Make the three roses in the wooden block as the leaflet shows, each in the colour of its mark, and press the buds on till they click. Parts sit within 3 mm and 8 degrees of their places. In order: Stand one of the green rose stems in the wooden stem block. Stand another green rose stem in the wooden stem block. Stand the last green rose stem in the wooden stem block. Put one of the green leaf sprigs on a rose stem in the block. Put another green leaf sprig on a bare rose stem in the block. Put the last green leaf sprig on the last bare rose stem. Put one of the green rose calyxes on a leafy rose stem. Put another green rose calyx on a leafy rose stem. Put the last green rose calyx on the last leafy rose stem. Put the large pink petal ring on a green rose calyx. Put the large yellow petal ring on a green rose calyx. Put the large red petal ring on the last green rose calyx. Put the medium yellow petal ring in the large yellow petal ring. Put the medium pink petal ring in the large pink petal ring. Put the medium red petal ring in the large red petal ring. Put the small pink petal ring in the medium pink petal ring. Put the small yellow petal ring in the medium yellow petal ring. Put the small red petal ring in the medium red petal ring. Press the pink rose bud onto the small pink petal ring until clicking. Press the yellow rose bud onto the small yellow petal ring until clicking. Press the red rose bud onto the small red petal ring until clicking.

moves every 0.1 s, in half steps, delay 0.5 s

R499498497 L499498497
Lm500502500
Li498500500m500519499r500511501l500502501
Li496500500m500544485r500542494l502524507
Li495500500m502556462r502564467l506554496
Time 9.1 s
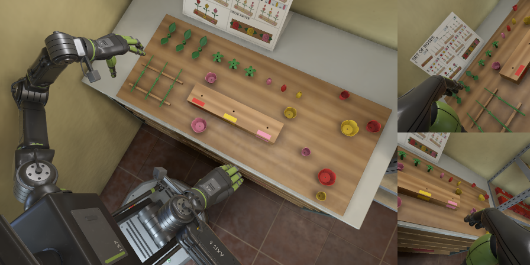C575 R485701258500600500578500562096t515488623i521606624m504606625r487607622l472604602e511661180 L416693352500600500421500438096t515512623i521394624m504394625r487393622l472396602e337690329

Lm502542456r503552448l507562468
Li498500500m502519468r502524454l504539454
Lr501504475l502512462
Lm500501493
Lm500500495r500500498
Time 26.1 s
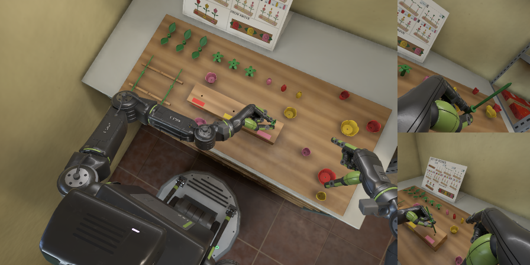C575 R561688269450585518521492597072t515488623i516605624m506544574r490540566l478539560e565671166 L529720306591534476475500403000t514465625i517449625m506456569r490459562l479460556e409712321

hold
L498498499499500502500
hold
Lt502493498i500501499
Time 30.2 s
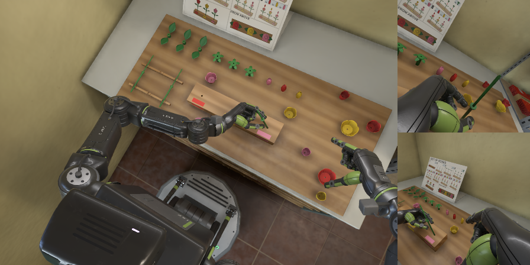C575 R561688269450585518521492597072t515488623i516605624m506544574r490540566l478539560e565671166 L522727310590534472475486404009t515470624i515436626m506456574r490459566l478461559e400717319

Lt500495500i501506500
Lt500495500i501505500
Li501505500
Lt500495500i501506500
Lt500497499i500503499
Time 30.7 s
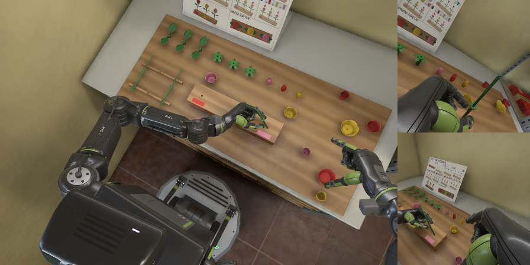C575 R561688269450585518521492597072t515488623i516605624m506544574r490540566l478539560e565671166 L522727310590534472475486404002t515466624i516440626m506456574r490459566l478461559e400717319

Lt500496498i500504498m500500498r500500498l501500499
Lm500500497r500500497l501500498
Lm500500497l501500497
Lm500500497r500500498
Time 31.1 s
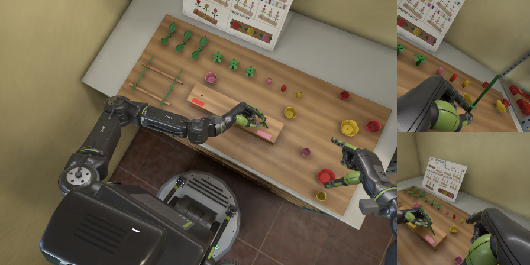C575 R561688269450585518521492597072t515488623i516605624m506544574r490540566l478539560e565671166 L522727310590534472475486404000t515462625i517444626m506456574r490459566l478461559e400717319

hold
hold
L501496498502500505500
L505494498504500510500
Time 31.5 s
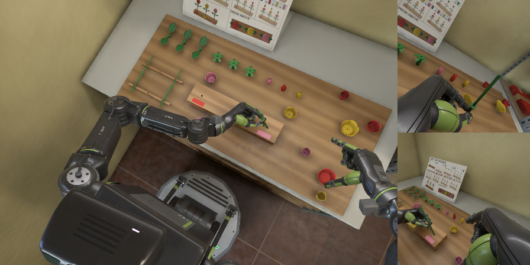C575 R561688269450585518521492597072t515488623i516605624m506544574r490540566l478539560e565671166 L522727310590534472475486404000t515462624i516445625m506456571r490459563l479461557e400717319

L508492497505500515500
L510494496506500518500e534466518
L510494496508500518500
L510492496508500518500
L509492495506500518500
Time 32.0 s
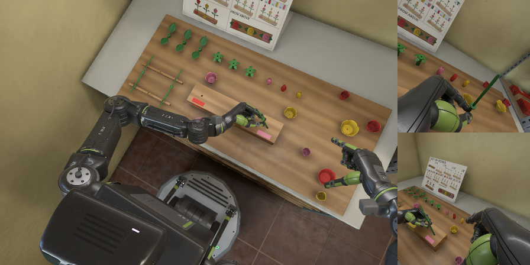C575 R561688269450585518521492597072t515488623i516605624m506544574r490540566l478539560e565671166 L523727310589536472475487404000t515462624i516445625m506456570r491459562l479461556e402715320

L509494495506500518500
L506496496
L501496498503500503500
hold
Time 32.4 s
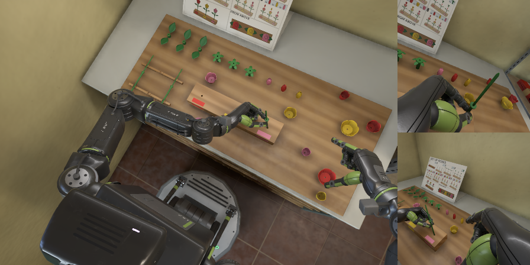C575 R561688269450585518521492597072t515488623i516605624m506544574r490540566l478539560e565671166 L525727309582550474477488403000t515462624i516445625m506456570r491459562l479461556e409708323

L496498498500500500500
L498498499
L498500499
L496502498
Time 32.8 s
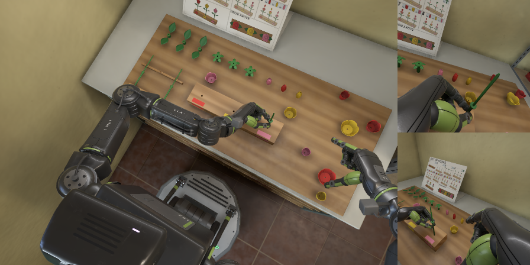C575 R561688269450585518521492597072t515488623i516605624m506544574r490540566l478539560e565671166 L527726308578558476478489403000t515462624i516445625m506456570r491459562l479461556e414705324

L496508498
L496510498
L496512498
L496514498
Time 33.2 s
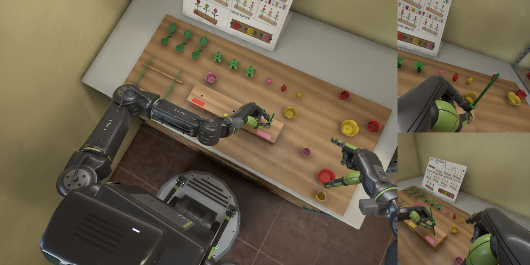C575 R561688269450585518521492597072t515488623i516605624m506544574r490540566l478539560e565671166 L527727308578558476478489403000t515462624i516445625m506456570r491459562l479461556e414705324

L498514499
L498512499
Le502498501
L498500499
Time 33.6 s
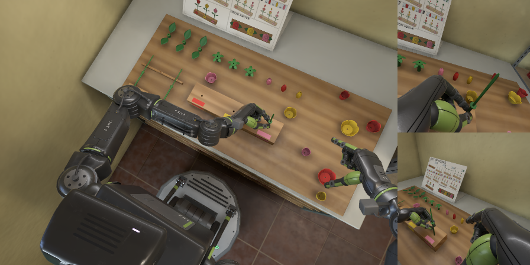C575 R561688269450585518521492597072t515488623i516605624m506544574r490540566l478539560e565671166 L527729308578558476478489403000t515462624i516445625m506456570r491459562l479461556e413707323

hold
hold
L496498498t501497499r500499499l500499499
Lt500499500i500501500r500500499
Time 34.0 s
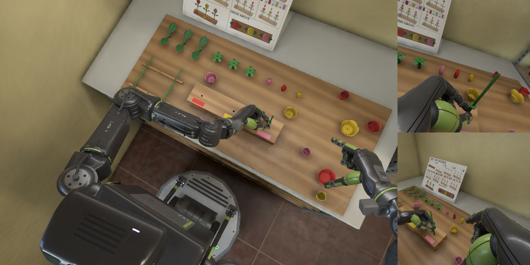C575 R561688269450585518521492597072t515488623i516605624m506544574r490540566l478539560e565671166 L527732308578558476479489403000t515462624i516445625m506456570r491459562l479461556e413708322

Lt500501500i500499500r500500501l500501500
Lt500503500i500497500r500500501l500501501
Lt500504500i499495500
Lt500504500
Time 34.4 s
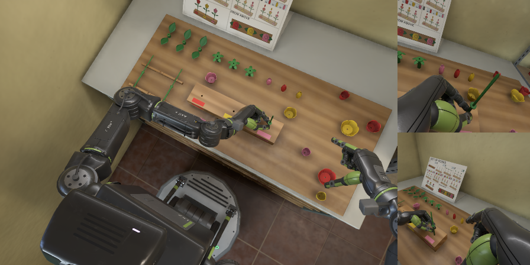C575 R561688269450585518521492597072t515488623i516605624m506544574r490540566l478539560e565671166 L527732308578558476478489403000t515462624i516445625m506456570r491459562l479461556e413708322

Li499496500m500500502r500500501l500500501
Lr500500502l500500502
Lm500500502
Lm500500502r499500502l500500502
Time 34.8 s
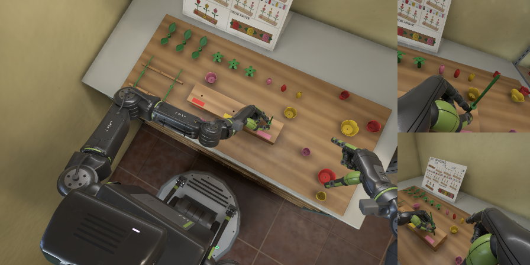C575 R561688269450585518521492597072t515488623i516605624m506544574r490540566l478539560e565671166 L527732308578558476478489403000t515464624i516443625m506456570r491459563l479461556e413708322

Lm500500502
hold
Lm500500501
hold
